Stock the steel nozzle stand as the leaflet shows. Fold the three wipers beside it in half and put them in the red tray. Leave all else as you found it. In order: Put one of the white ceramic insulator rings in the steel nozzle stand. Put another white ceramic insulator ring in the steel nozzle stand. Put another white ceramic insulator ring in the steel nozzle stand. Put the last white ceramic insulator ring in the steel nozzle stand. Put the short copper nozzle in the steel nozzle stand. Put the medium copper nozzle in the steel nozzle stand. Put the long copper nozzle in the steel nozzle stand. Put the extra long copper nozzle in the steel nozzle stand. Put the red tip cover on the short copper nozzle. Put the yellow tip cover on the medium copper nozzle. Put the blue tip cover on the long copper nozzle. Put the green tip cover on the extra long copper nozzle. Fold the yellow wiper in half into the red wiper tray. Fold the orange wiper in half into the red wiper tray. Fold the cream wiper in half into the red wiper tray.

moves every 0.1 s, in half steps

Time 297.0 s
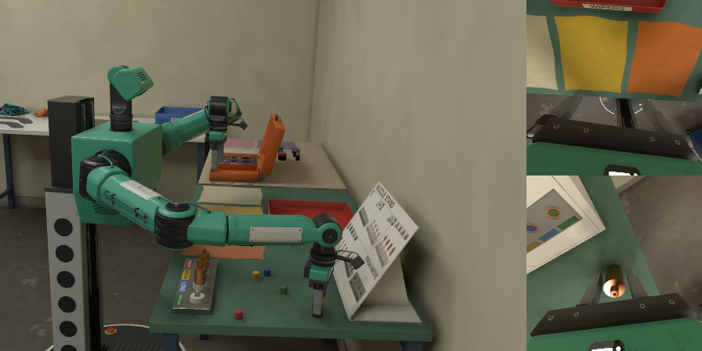C515 R543673566500600500473500404044e449615557 L462620729499600500491500400110e463582820

R497502502
R498498501500500500460
R497498499500500500460
R498496501500500500469
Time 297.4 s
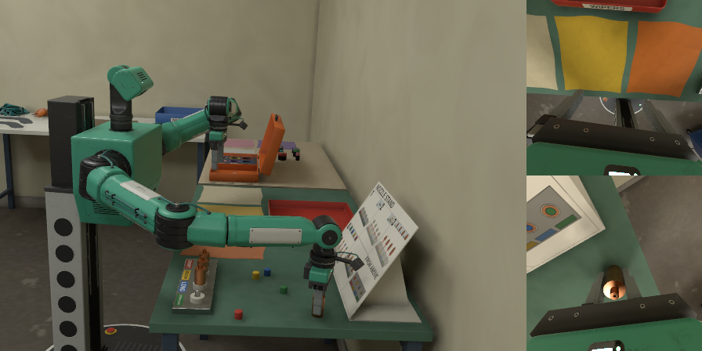C515 R543674566500600500473500404031e449615557 L462620729499600500491500400110e463582820

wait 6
R498494501
hold
hold
hold
R495484503
R490474503
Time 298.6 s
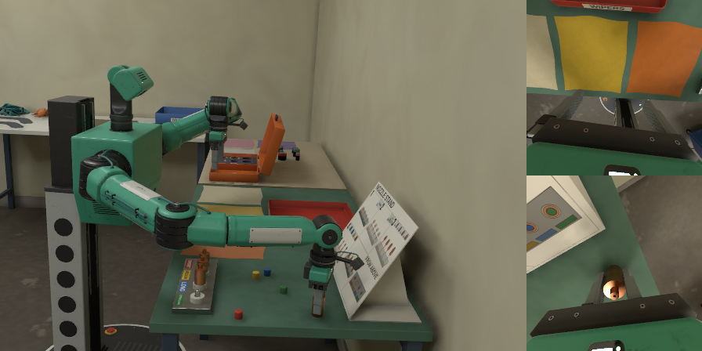C515 R543673566500600500473500404031e449615556 L462620729499600500491500400110e463582820

R480472502
R471474502
R463482504
R457490506
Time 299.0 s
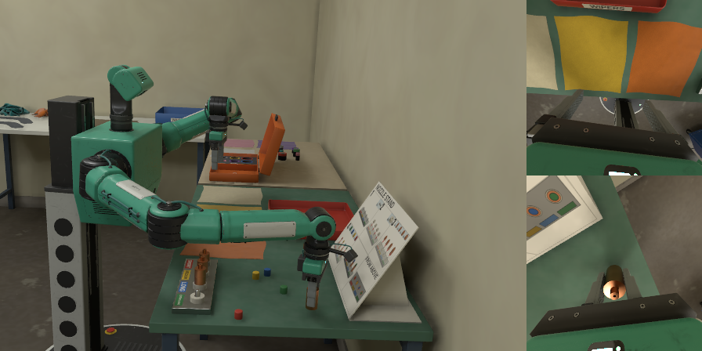C515 R538668567500600500473500404031e444613552 L462620729499600500491500400110e463582820

R453496506
R450494505
R448494506
R446496505
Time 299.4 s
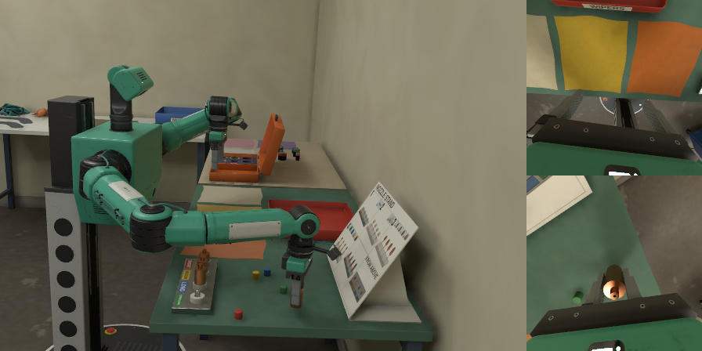C515 R527668568500600500473500404031e435613545 L462620729499600500491500400110e463582820

R444496506
R442496507
R439494506
R439494506
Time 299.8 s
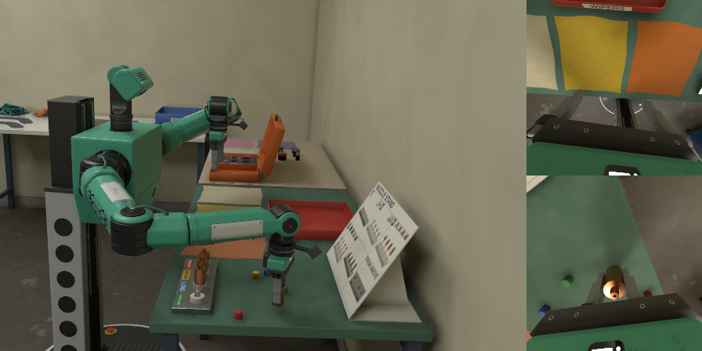C515 R515668569500600500473500404031e425613540 L462620729499600500491500400110e463582820

R438494507
R438496507
R438496507
R438496507
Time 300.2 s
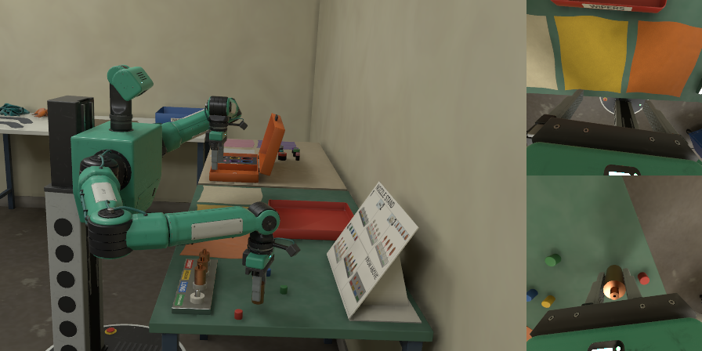C515 R502668570500600500473500404031e414613535 L462620729499600500491500400110e463582820

R438494507
R437490506
R442484503
R445478501
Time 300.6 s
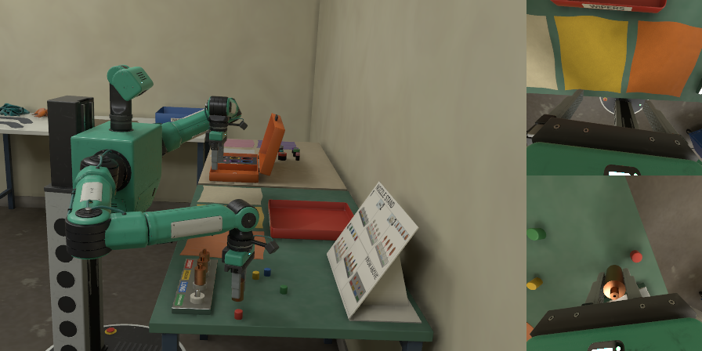C515 R489666571500600500473500404031e403612531 L462620729499600500491500400110e463582820

R450474501
R452472500
R452474497
R453478499
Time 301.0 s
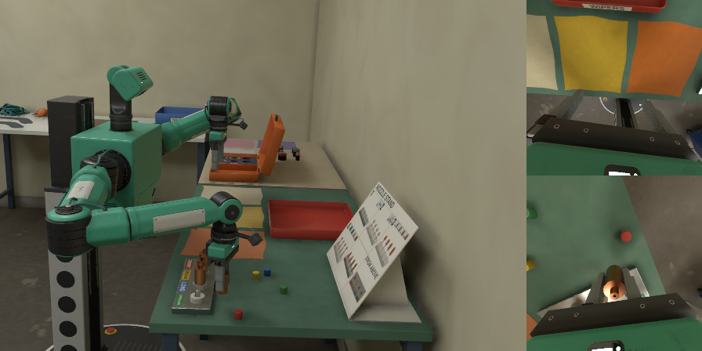C515 R479661570500600500473500404031e393610530 L462620729499600500491500400110e463582820

R454484500
R457490501
R459494500
R463496500
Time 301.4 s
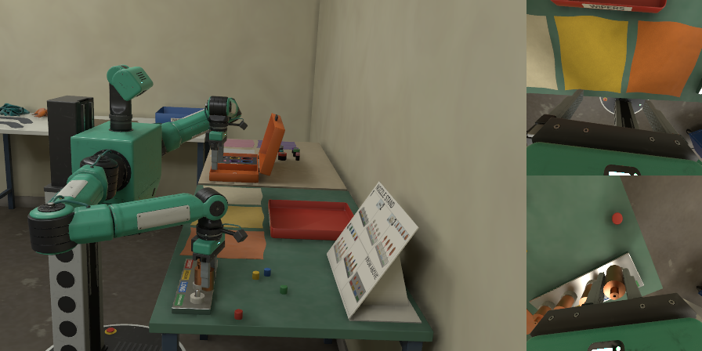C515 R469660569500600500473500404031e384609529 L462620729499600500491500400110e463582820

R467496502
R471496502
R483496503
R494496501
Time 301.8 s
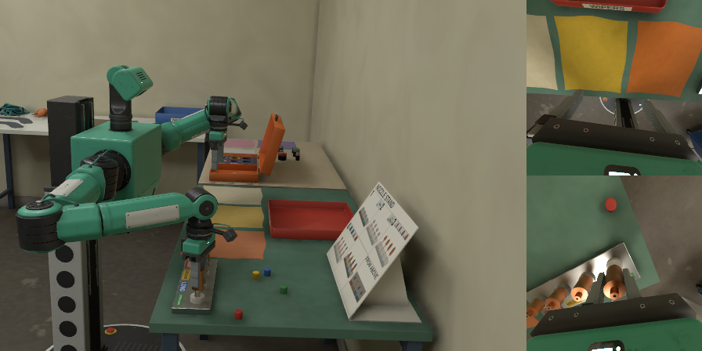C515 R464660569500600500473500404031e379609529 L462620729499600500491500400110e463583820

hold
hold
R499502503
R498506501
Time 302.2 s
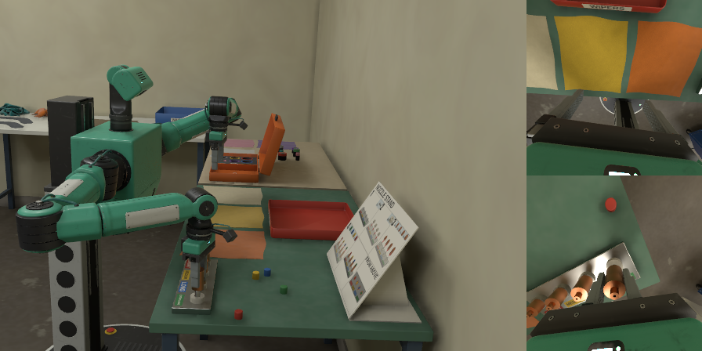C515 R464660569500600500473500404031e379609529 L462620729499600500491500400110e463583820

R498510501
R498512501
R498514501
R498514501
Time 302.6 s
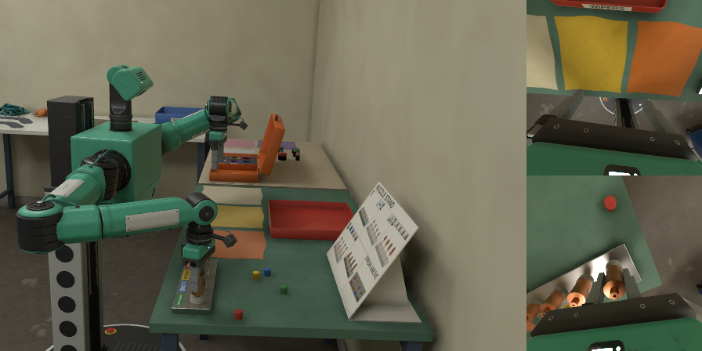C515 R464664569500600500473500404031e379609529 L462620729499600500491500400110e463582820

R499512503
R497508504
hold
hold
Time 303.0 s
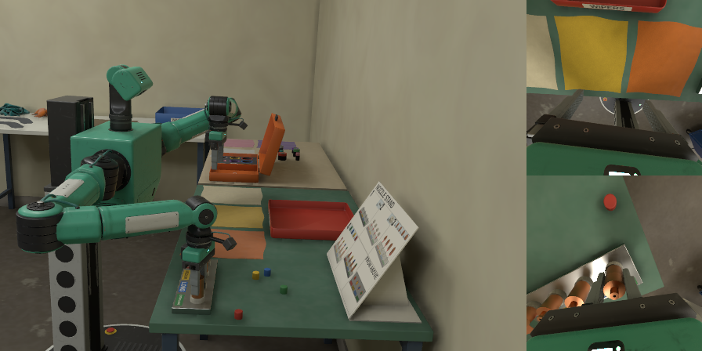C515 R464665569500600499473500404031e379609529 L462620729499600500491500400110e463582820

hold
hold
R498502501500500500515
R498498501
hold
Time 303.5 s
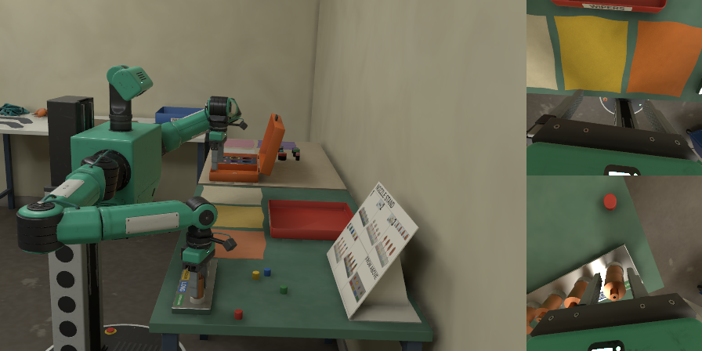C515 R464666569500600500473500404046e379609529 L462621729499600500491500400110e463583820

hold
hold
hold
hold
R499482503
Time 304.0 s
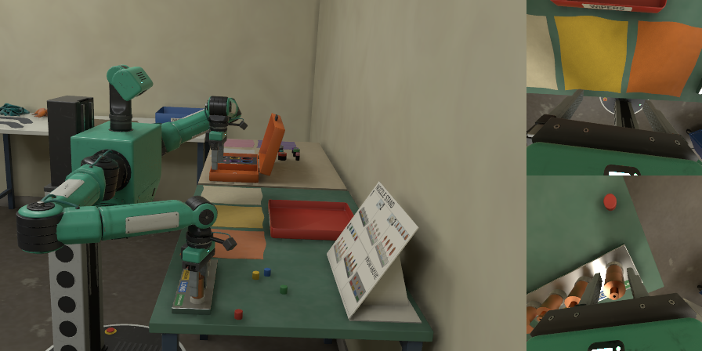C515 R464665569500600500473500404046e379609529 L462620729499600500491500400110e463583820

R499464503
R501452502
R504446500
R521452493
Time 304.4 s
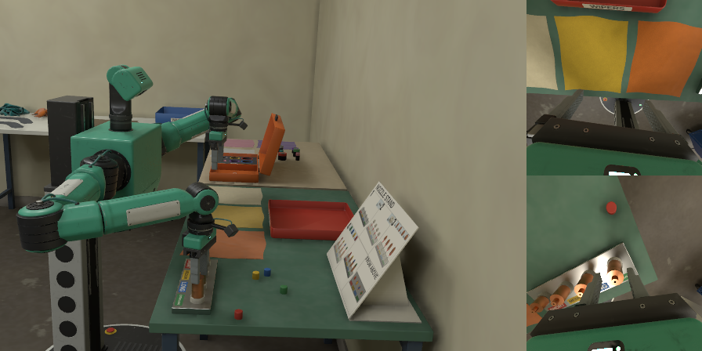C515 R465655569500600500473500404046e380609529 L462620729499600500491500400110e463582820

R538460486
R552478478e548496503 Le500500500
R562494472500500500497e553496505
R567502472e556500505
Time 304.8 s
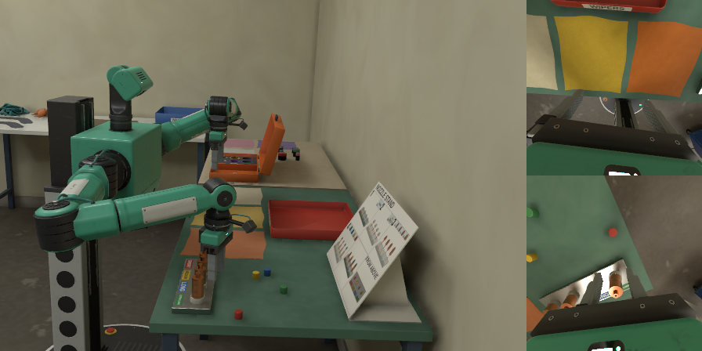C515 R478651564500600500473500404043e389608529 L462620729499600500491500400110e463582820

R565508473e555504508
R560518476e550504507
R548528480499500498497
R532538487
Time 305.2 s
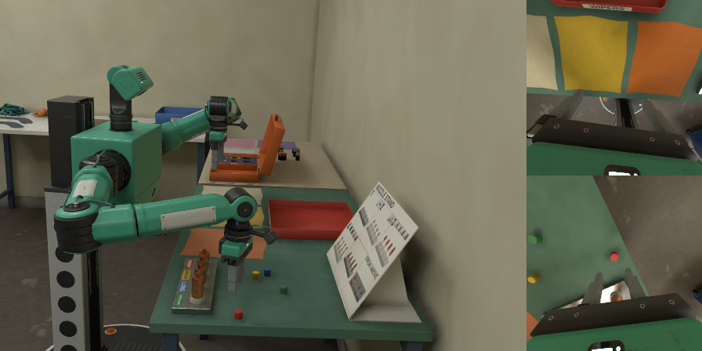C515 R490657559500600500473500404040e399609531 L462620729499600500491500400110e463582820

R517546493
R507544496
R502534499
R501520502
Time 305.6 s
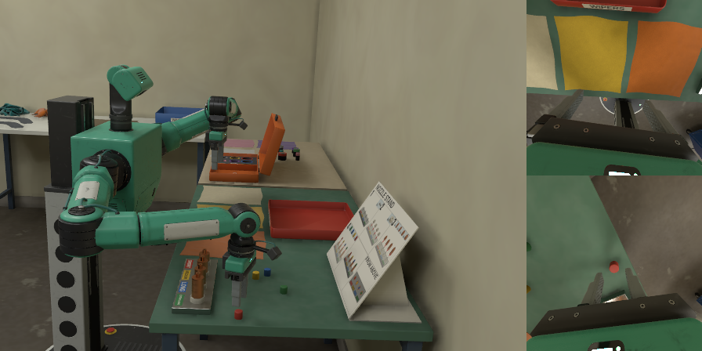C515 R492666558500600500473500404040e401611531 L462620729499600500491500400110e463582820

hold
hold
hold
R498508501500500500497
R497520502
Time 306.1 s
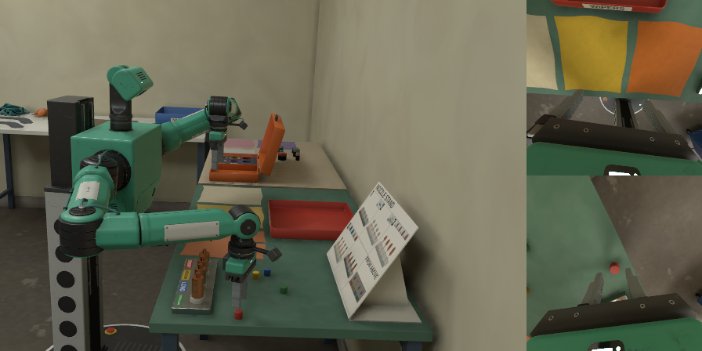C515 R492667558500600500473500404037e401611531 L462620729499600500491500400110e463582820

R497530502500500500495
R498532501
R498528501
R498522501
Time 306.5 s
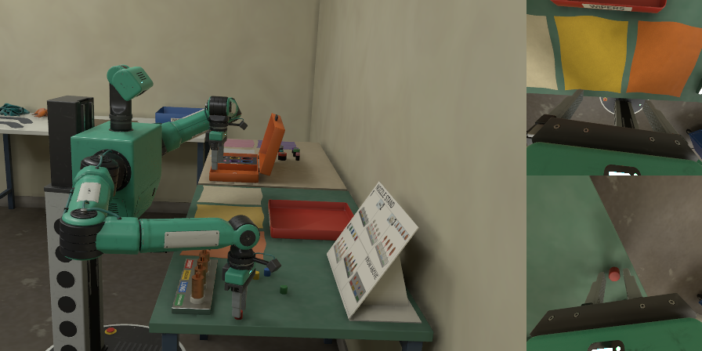C515 R492674558500600500473500404032e401613531 L462620729499600500491500400110e463582820

R498512501
hold
hold
R499498503500500500495
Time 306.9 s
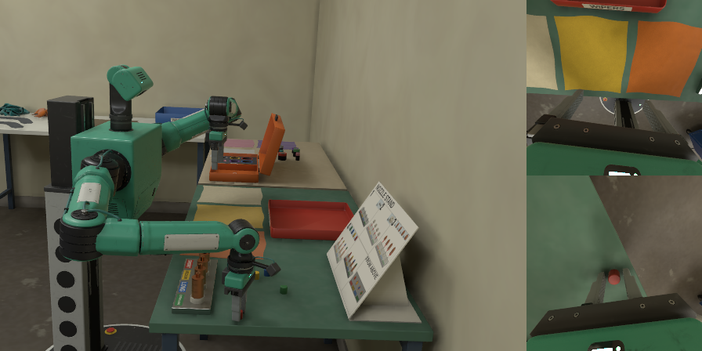C515 R492676558500600500473500404032e401613531 L462620729499600500491500400110e463582820

hold
R498498501500500500495
hold
R498496501500500500495
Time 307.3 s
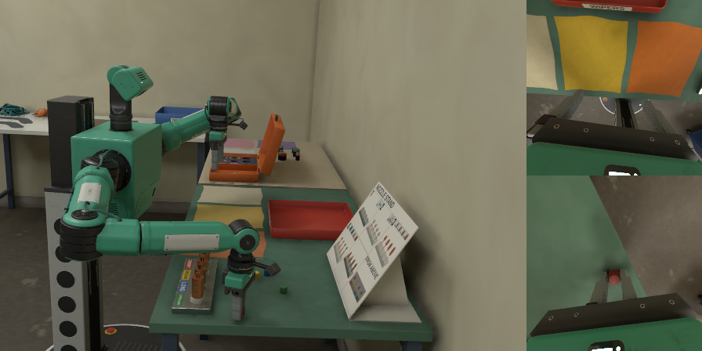C515 R492676558500600500473500404022e401613531 L462620729499600500491500400110e463582820

hold
hold
hold
R497488506500500500495
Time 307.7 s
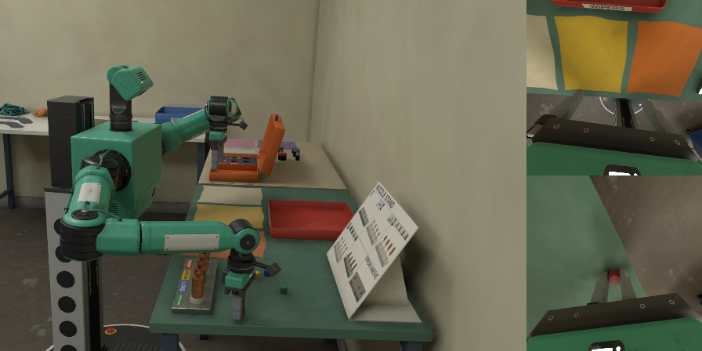C515 R492676558500600500473500404020e401613531 L462620729499600500491500400110e463582820

R496476514
R497476523
R497482531
R496488539
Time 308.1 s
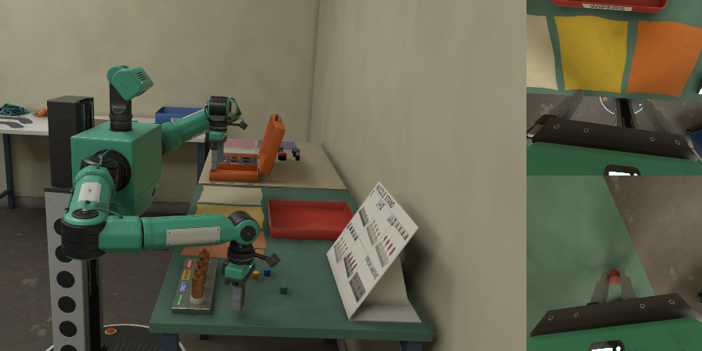C515 R491671563500600500473500404020e402613531 L462620729499600500491500400110e463582820

R495494544
R495496549
R494496551
R494496554e524498507
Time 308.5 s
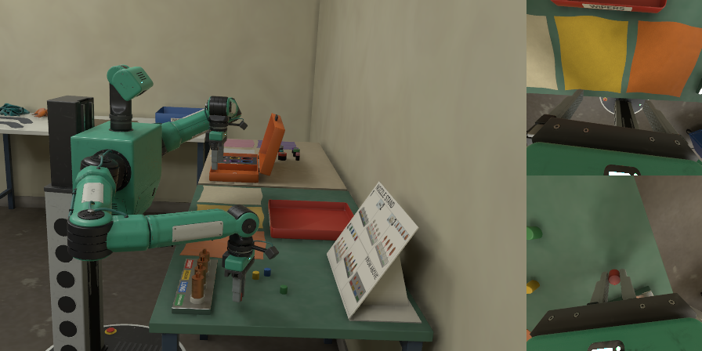C515 R490671574500600500473500404020e405613532 L462620729499600500491500400110e463582820

R493496557e527496508
R492494559
R495494560500500500500
R494496563
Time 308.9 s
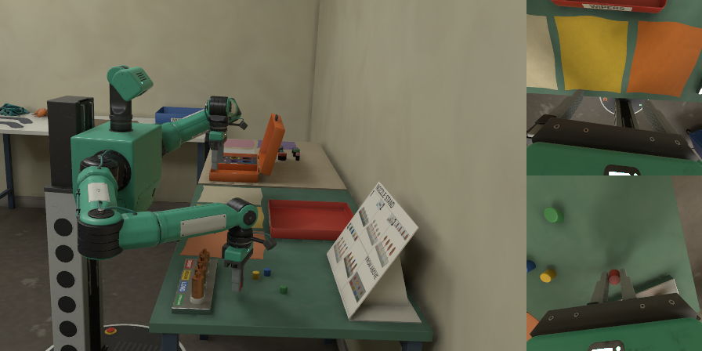C515 R489670586500600500473500404020e410613533 L462620729499600500491500400110e463582820

R492498564
R492496564
R493494566
R492494564
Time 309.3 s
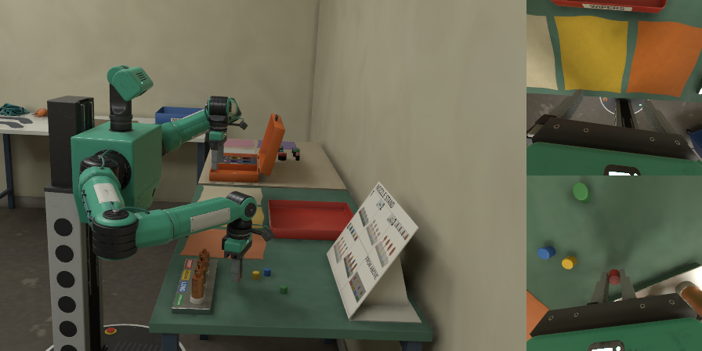C515 R488670601500600500473500404020e418614536 L462620729499600500491500400110e463582820

R488490564
R483484560500500500500
R477476557
R471472551e525486511
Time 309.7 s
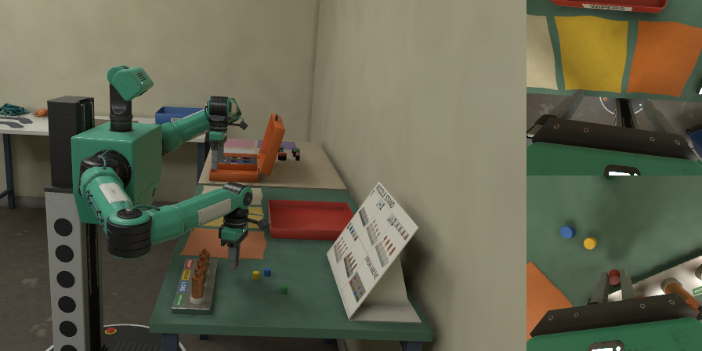C515 R484666613500600500473500404020e425615539 L462620729499600500491500400110e463582820

R470470544
R469470543
R470472540
R469474535
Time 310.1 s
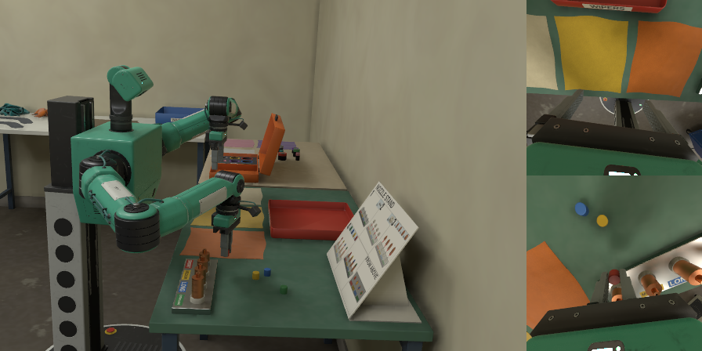C515 R478660622500600500473500404020e429612541 L462620729499600500491500400110e463582820

R466476530
R461482524
R459488516
R460494506
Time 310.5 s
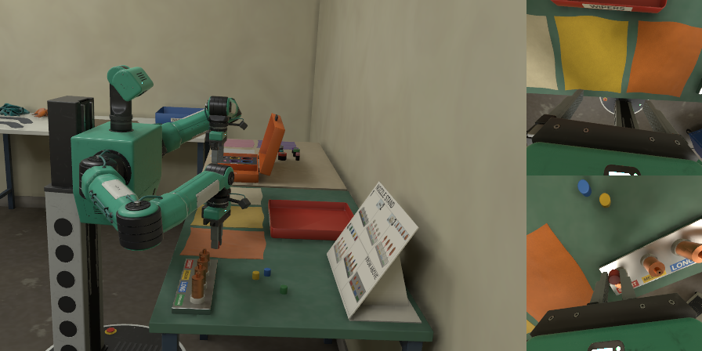C515 R470657627500600500473500404020e430610542 L462620729499600500491500400110e463582820

R462496501
R463498500
R468500500
R482500501
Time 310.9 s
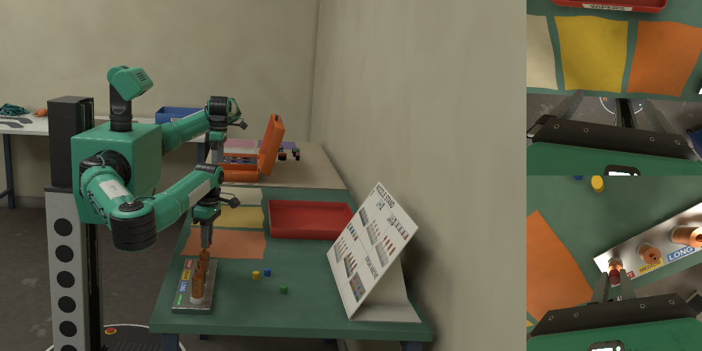C515 R463657627500600500473500404020e427610540 L462620729499600500491500400110e463582820

R494498501
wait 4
R498500501
hold
hold
R497500499
hold
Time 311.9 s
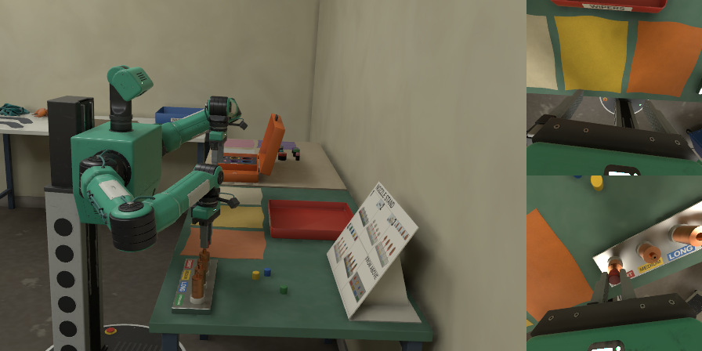C515 R463657627500600500473500404020e427611540 L462620729499600500491500400110e463582820

hold
R498502501
R497506499
R497510499
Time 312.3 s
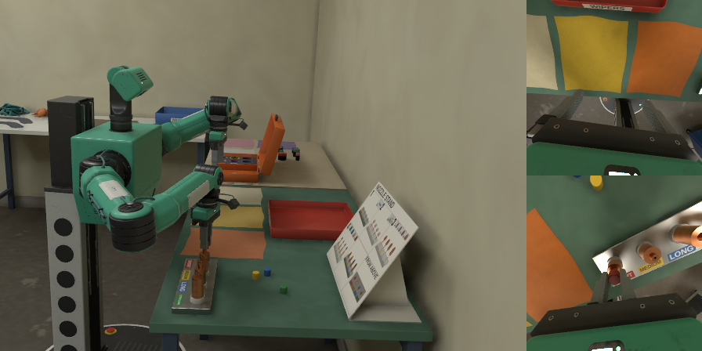C515 R463658626500600500473500404020e426611540 L462620729499600500491500400110e463582820

R499514498
R500514500
R498512501
R498510501
